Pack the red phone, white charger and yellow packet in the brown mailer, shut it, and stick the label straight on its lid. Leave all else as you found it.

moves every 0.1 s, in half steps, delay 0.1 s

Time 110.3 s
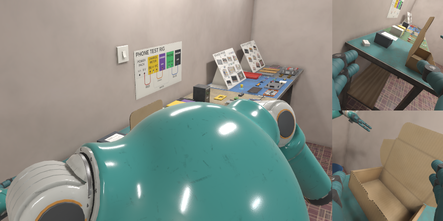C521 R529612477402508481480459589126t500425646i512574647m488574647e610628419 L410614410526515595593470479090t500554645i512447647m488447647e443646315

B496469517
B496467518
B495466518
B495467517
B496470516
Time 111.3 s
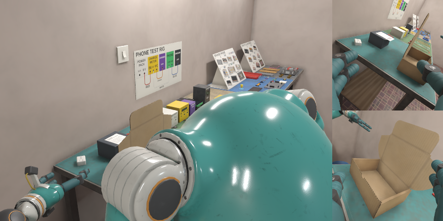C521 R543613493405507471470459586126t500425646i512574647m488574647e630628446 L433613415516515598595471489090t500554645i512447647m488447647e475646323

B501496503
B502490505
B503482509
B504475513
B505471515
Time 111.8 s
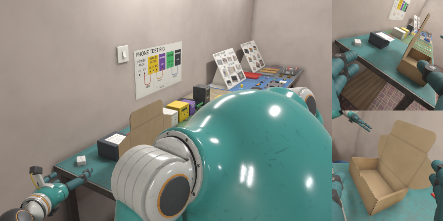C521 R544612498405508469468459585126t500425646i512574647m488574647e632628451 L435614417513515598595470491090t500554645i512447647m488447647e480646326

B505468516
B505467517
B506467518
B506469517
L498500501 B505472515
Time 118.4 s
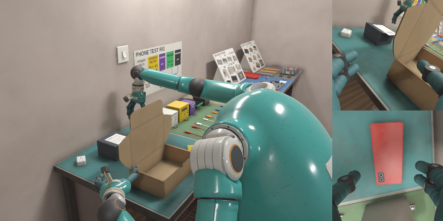C521 R465638577496600498428499570083t500449645i512550647m488550647e537593559 L461632445491515598595471513090t500554645i512447647m488447647e520651343

R497502499503500498500
R499502498
hold
hold
R500522500
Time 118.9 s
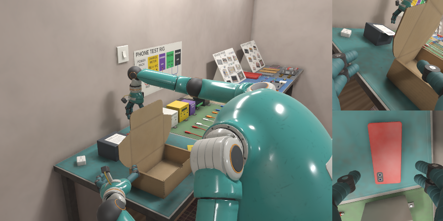C521 R463638577499600502429498570083t500449645i512550647m488550647e534591557 L461632445491515598595471513090t500554645i512447647m488447647e520651343

R502544499
R503558501
R503564501
R502562499
R500554500
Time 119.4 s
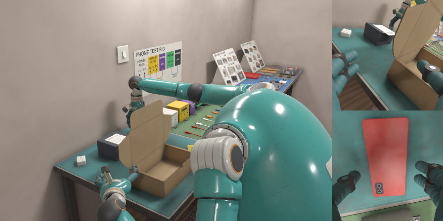C521 R464652577499600502429499570083t500449645i512550647m488550647e536598557 L461632445491515598595471513090t500554645i512447647m488447647e520651343

R500540500
R503526501
R503522501
Rt500500501
hold
R501522502
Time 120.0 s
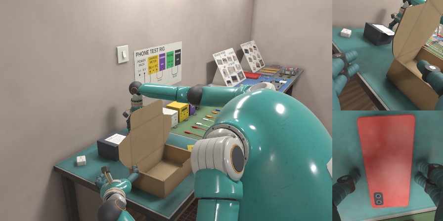C521 R464657577499600501429499570083t500449645i512550647m488550647e535601555 L462632445491515598595471513090t500554645i512447647m488447647e520651343

hold
Rt500505501i500496500m500496500
R501520502t500513501i500488500m500488500
R501518502
Ri500488500m500488500
R499516503t500512500i500498500m500501500
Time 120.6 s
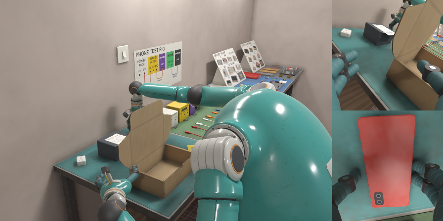C521 R464657577500600500429500570075t500450645i512543647m488543647e535601555 L462632445491515598595471513090t500554645i512447647m488447647e520651343

R499516503i500502500m500502500
Rt500503500i500498500m500498500
Rt500508500i500492500m500492500
Rt500514499i500487499m500487499
Rt500516499i500487499m500487499
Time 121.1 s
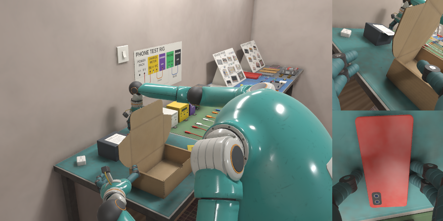C521 R464657577500600501429499570071t500452645i512541646m488540647e535601556 L462632445491515598595471513090t500554645i512447647m488447647e520651343

Rt500518498i500487498m500487498
Rt500519498i500488498m500488498
hold
R498502501500500500500i500488499
hold
R501502502
R501498502
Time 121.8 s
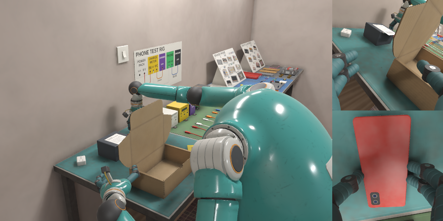C521 R464657577500600500429500570064t500455645i512536646m488536646e535601556 L461632445491515598595471513090t500554645i512447647m488447647e520651343

R501492502
R501484502
R500474500
R499462498
R501448497
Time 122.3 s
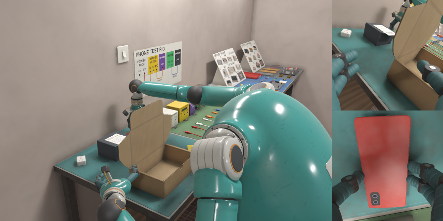C521 R464654577500600501429499570064t500456645i512537647m488537646e536600556 L461632445491515598595471513090t500554645i512447647m488447647e520651343

R505424490498498494500
R510402479498496489500
R517390467497496488500
R523386461495496489500e496430501
R527384456495496489500i500487497m500487498e507416503
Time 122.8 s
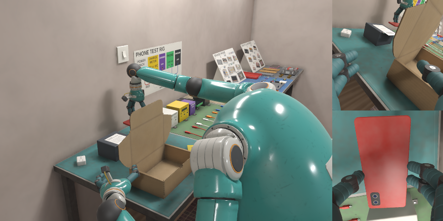C521 R466631572505600499427504568064t500456645i512537647m488537646e534589556 L461632445491515598595471513090t500554645i512447647m488447647e520651343

R530388452495496489500e510414501
R533392445496494491500e514408500
R537396443496494491500e526400495
R545400437496496493500e533400495 Le504498502
R548406431495496496500e534408494
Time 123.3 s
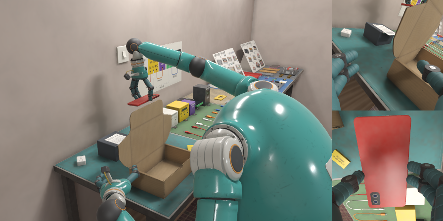C521 R474604560514599497424512564064t500456645i512537646m488537646e537565557 L461632445491515598595471513090t500554645i512447647m488447647e520651343

R555422426495494496500e538426497
R561426417496494498500e547434498
R568442410498494501500e557434499
R573460407498494504500e562438500
R576478405497494507500e558456505
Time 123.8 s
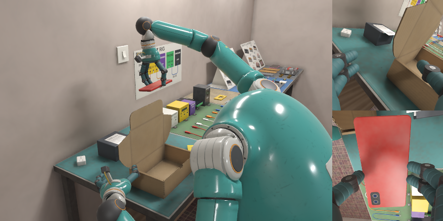C521 R491579537517599496421516559064t500456645i512537646m488537646e550543556 L461632445491515598595471513090t500554645i512447647m488447647e520651343

R576496400497494507500e550474508
R573514400498494508500e540484507
R569526398499494513500e528492506
R560544399499494513500
R547560403499496513500
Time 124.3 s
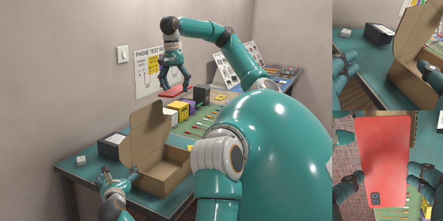C521 R511580510508600497416508554064t500456645i512537646m488537646e563535557 L461632445491515598595471513090t500554645i512447647m488447647e520651343

R522578409500498512500
R498594420501498509500
R471602438500498507500
R449604455501500504500e420528469
R437608469501502502500e418538465
